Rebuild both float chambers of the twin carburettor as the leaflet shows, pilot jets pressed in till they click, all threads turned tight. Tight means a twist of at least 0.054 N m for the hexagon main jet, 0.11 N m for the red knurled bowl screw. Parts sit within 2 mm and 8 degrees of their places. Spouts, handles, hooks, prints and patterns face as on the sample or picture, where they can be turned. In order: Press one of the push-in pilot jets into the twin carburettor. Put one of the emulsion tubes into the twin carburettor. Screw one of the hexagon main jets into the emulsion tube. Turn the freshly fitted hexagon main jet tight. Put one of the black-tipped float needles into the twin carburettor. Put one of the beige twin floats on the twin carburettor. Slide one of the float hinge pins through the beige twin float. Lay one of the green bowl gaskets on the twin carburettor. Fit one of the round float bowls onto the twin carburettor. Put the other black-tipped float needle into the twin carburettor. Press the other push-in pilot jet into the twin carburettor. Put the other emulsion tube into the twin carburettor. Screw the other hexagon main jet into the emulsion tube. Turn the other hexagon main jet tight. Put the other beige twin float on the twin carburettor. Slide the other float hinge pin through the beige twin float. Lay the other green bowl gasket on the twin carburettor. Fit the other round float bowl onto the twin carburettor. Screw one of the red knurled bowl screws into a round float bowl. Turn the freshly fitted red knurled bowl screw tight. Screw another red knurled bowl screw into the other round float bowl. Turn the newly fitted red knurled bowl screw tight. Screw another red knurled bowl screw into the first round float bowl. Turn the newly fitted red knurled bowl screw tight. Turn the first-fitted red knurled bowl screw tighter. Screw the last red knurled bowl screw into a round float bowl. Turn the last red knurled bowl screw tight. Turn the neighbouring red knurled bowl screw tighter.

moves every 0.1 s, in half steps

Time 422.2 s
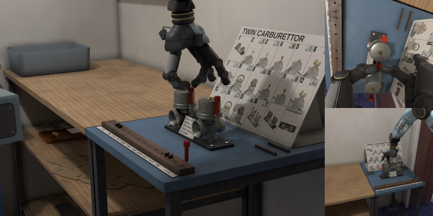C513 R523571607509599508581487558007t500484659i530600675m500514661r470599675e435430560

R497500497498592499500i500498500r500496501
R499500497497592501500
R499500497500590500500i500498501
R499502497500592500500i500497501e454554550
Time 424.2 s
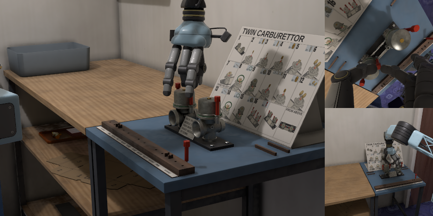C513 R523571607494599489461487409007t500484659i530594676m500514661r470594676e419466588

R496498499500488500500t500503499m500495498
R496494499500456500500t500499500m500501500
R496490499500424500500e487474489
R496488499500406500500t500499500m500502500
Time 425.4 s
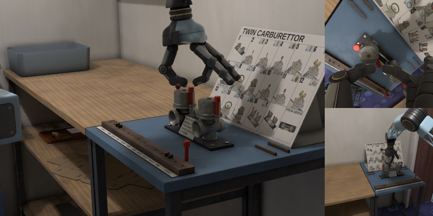C513 R522570607511599495592488463014t500480658i530620661m500518660r470620661e419444575

R501498498500408500500i500505496
R501498498501408498500m500499500
R499500497500408500500
R501500498502408501500e550458449
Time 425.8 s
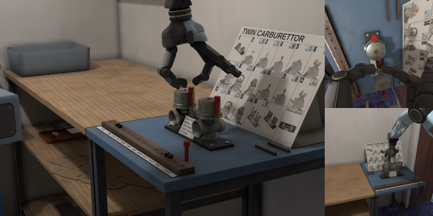C513 R522570607512599504593488534014t500480658i530624657m500517660r470625657e427433566

R501500496502408501500
R501498496502408501500
R501498498500406500500
R503500499500406500500
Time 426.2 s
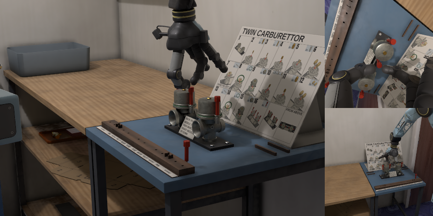C513 R522569607506599511554487583014t500480658i530624657m500517660r470625657e438427556

R503500499500406500500e557486460
R503500499500406500500
R502500501502402501500
R502500501502400501500e557502466
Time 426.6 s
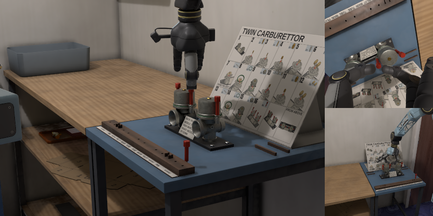C513 R522569607498599513490487599014t500480658i530624657m500517660r470625657e450425548

R503498497499400502500
R500500500500398500500
R502500501500396500500
R502500501500396500500e545516485
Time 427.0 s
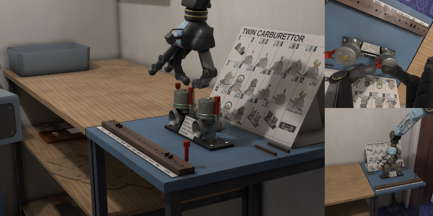C513 R522569607491599510434487574014t500480658i530624657m500517660r470625657e460426542

R501500503499394502500
R499502504499390502500
R502500501500388500500e533518494
R500502500500388500500
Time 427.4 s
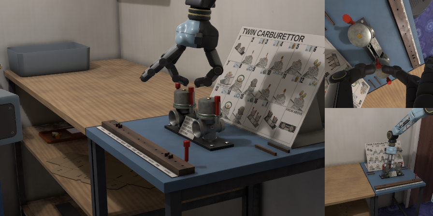C513 R522569607486599500401486498014t500480658i530624657m500517660r470625657e468430540

R497508503500386500500
R499514502500396500500
R501508503500436500500
R498502499500476500500
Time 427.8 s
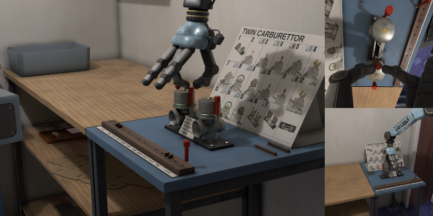C513 R522571608488599493419486443014t500480658i530624657m500517660r470625657e473433539

R498500499
hold
Rm500499500
R500500500500502500500t500504500m500496500
R500500500500504500500t500505500m500495500
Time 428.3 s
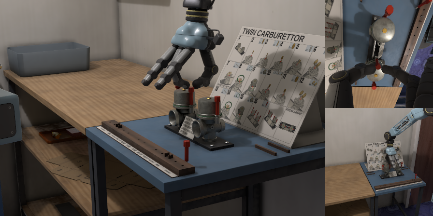C513 R522571608488599493419486444012t500481658i530624657m500516660r470625657e473433539

R500500500500514500500t500505500m500495500e491498508
R500500500500528500500t500499500m500495500
R498500499500556500500t500502498i500499500m500494497
R501502498500588500500t500503497i500498502r500498502
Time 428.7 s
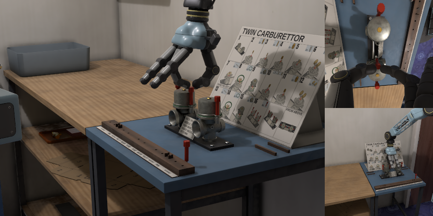C513 R522571608487599495409486461007t500482659i530624658m500513661r470625657e471432540

R501502496500610500500t500505498i500497502m500495497r500497503
R501500496500614500500i500495504m500494497e470486509
R501500496500612500500t500505498r500497502
R499500496500612500500i500495504m500492496r500497502
